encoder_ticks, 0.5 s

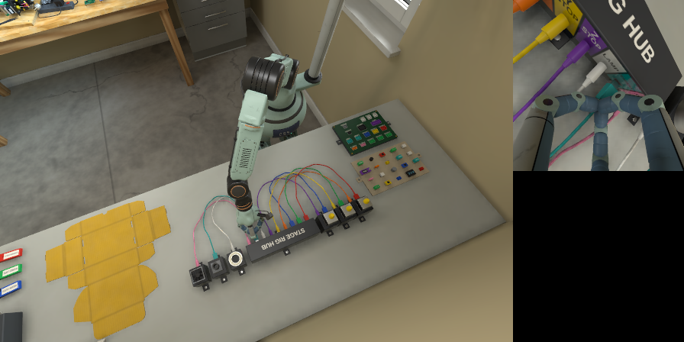R joints 41 40 100 68 25 -30, 491 -347 33, 50 -1 -87, 28 -94 18, 0, tips 0 -8 134, 6 3 131, -6 7 135. Torso joints 282. Base. Camera 705 -378 1019, -42 13 -90, 38 92 -4
2520,2499,3188,2825,2333,1701,0,0,-8,134,6,3,131,-6,7,135,282,0,0,2048

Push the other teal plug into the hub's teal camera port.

2520,2494,3190,2819,2335,1707,3,0,6,123,-7,-4,120,12,-7,117,282,0,0,2048
